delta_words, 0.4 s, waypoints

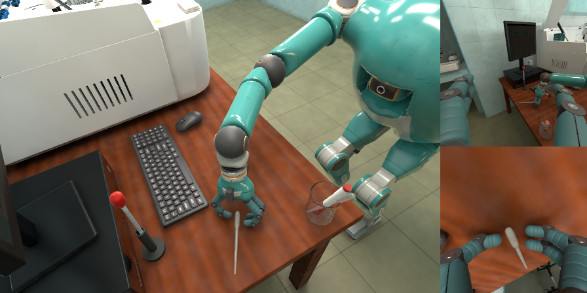R -15 609 303, 0 96 -29, 94 -10 -31, 34, tips 0 -26 128, 12 25 131, -12 25 130. L 346 207 188, -100 7 -5, -4 16 99, 126, tips 0 75 145, 12 -74 147, -12 -74 147. Camera 611, -8 73 68, 99 10 0

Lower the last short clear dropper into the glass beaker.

R down 2 tipaway 0 close 11t500505501i500493500m500493500 L right 0
